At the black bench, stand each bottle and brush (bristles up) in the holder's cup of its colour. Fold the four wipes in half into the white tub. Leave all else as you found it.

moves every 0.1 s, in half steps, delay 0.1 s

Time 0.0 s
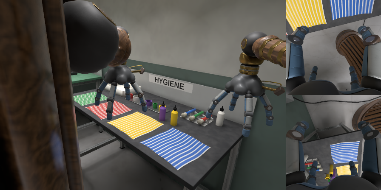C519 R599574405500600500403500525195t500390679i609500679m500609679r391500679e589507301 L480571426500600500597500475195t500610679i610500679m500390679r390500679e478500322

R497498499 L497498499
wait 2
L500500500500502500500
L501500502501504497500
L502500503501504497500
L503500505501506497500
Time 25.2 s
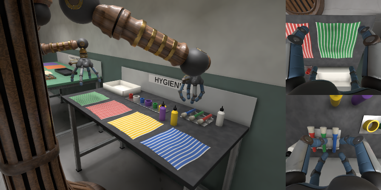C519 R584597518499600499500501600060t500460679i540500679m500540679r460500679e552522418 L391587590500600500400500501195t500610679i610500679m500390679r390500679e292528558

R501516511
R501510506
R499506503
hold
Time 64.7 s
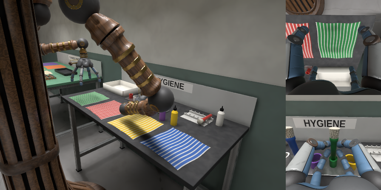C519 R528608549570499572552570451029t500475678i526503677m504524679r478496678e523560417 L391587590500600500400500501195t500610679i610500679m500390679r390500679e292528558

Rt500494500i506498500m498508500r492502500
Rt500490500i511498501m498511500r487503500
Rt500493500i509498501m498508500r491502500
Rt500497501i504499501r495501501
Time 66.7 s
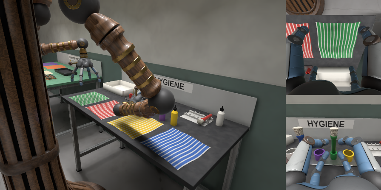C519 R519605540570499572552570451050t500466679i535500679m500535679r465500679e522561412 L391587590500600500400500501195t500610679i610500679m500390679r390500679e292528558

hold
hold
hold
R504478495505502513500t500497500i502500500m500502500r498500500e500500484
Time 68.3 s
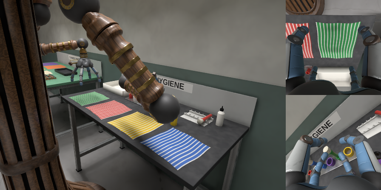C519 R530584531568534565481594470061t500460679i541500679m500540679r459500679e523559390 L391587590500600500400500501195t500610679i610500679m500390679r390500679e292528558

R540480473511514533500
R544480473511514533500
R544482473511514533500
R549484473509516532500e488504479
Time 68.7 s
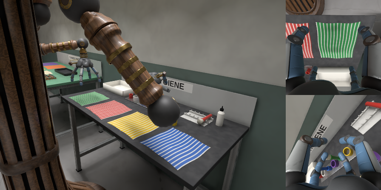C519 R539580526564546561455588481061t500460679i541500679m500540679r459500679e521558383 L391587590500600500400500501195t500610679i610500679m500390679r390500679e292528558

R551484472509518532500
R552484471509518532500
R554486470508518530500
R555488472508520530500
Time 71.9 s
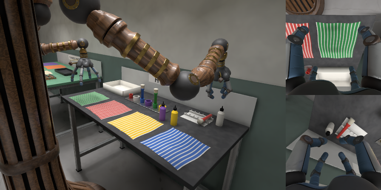C519 R616578494518597517453493588061t500460679i541500679m500540679r459500679e541541402 L391587590500600500400500501195t500610679i610500679m500390679r390500679e292528558

R529514491493532516500
R523518492492532514500
R519520494492534514500
R516524496491534512500
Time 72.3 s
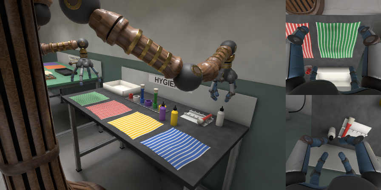C519 R622583492509599508477494597061t500460679i541500679m500540679r459500679e545535410 L391587590500600500400500501195t500610679i610500679m500390679r390500679e292528558

R513524495491532512500
R509522495491526509500
R505514497494518506500
R503506496
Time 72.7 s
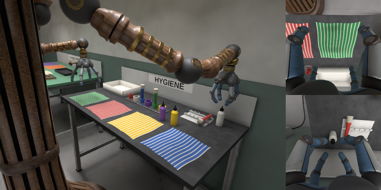C519 R625588491501600501500499600061t500460679i541500679m500540679r459500679e548530419 L391587590500600500400500501195t500610679i610500679m500390679r390500679e292528558

R498500497500502500500
R498498497
hold
R499500498
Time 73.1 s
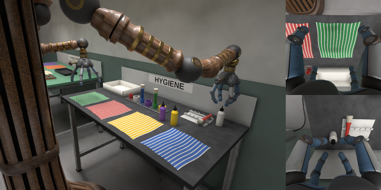C519 R625589491500600500502500600061t500460679i541500679m500540679r459500679e548529421 L391587590500600500400500501195t500610679i610500679m500390679r390500679e292528558

R499506498
R499512498
R498520497
R500528496e500498504
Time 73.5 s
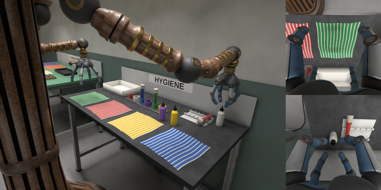C519 R625591491500600500502500600061t500460679i541500679m500540679r459500679e548530421 L391587590500600500400500501195t500610679i610500679m500390679r390500679e292528558

R501536497
R501538497
R498544497
R499544498
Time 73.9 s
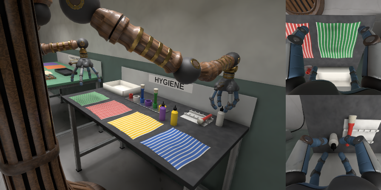C519 R625599491500600500502500600061t500460679i541500679m500540679r459500679e547531421 L391587590500600500400500501195t500610679i610500679m500390679r390500679e292528558

R497544499
R497542499
R498538497
R499530498
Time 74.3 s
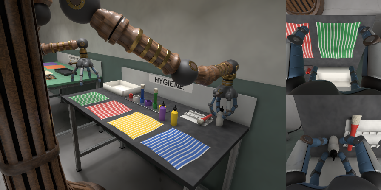C519 R625609491500600500502500600061t500460679i541500679m500540679r459500679e545533423 L391587590500600500400500501195t500610679i610500679m500390679r390500679e292528558

R499520498
R499514498
hold
hold
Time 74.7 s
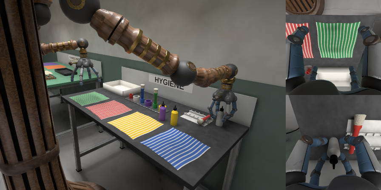C519 R625614491500600500502500600061t500460679i541500679m500540679r459500679e544534425 L391587590500600500400500501195t500610679i610500679m500390679r390500679e292528558

hold
hold
Rt500506500i494500500m500494500r505500500
hold
Rt500506500i494500500m500494500r505500500
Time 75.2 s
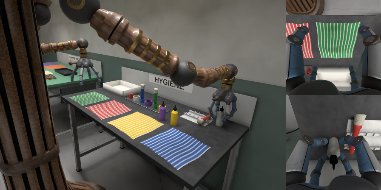C519 R625614491500600500502500600058t500461679i540500679m500539679r460500679e544534425 L391587590500600500400500501195t500610679i610500679m500390679r390500679e292528558

Rt500506500i494500500m500493500r505500500
Rt500505500i494500500m500494500r505500500
Rt500506500i494500500m500493500r505500500
Rt500506500i494500500m500493500r506500500
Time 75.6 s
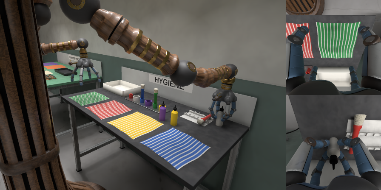C519 R625614491500600500502500600040t500470679i531500679m500530680r468500679e544534425 L391587590500600500400500501195t500610679i610500679m500390679r390500679e292528558

Rt500503500i494500500m500493500r506500500
Rt500500499i499500499m500498499r506500500
Rr506500500
Rt500506498i493500497m501492497r504500498
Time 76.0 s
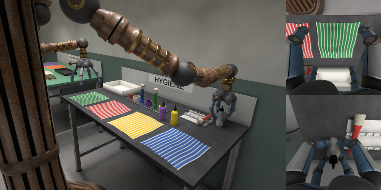C519 R625614491500600500502500600036t500471680i529500680m500527681r472500680e544534425 L391587590500600500400500501195t500610679i610500679m500390679r390500679e292528558

Rt500510497i487500496m500487495r507500496
Ri487500495r507500495
hold
Rr508500496
Ri489499495
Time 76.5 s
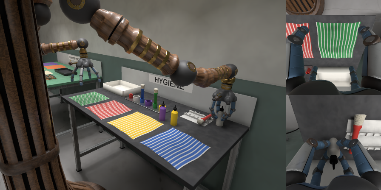C519 R625614491500600500502500600034t500473680i528500680m499526680r473500679e544534425 L391587590500600500400500501195t500610679i610500679m500390679r390500679e292528558

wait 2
R498488497
R498476497
R499462498m502488494
R499450498
R497436499t500509496i488499495m502487494r510501496
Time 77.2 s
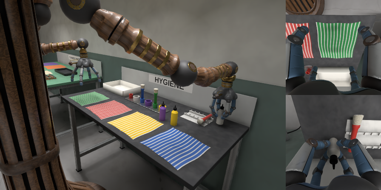C519 R625609491500600500502500600034t500473680i528500680m499526680r473500679e545534423 L391587590500600500400500501195t500610679i610500679m500390679r390500679e292528558

R493428504i487499494m502486494r511501495
R475426521t500511495i485499493m502485493r512501494e512482500
R456434536
R440456552
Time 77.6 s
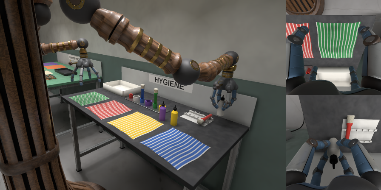C519 R624597492501600500502500600034t500473680i528500680m500526680r474500679e546532421 L391587590500600500400500501195t500610679i610500679m500390679r390500679e292528558

R428478563t500510495r511500495
R423490568
R425490567
R426490564
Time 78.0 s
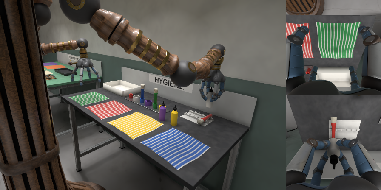C519 R608588506501600500502500600033t500473679i528500680m500526680r474500679e544535425 L391587590500600500400500501195t500610679i610500679m500390679r390500679e292528558

R426492564e488504536
R426490564
R426490564
R426492564
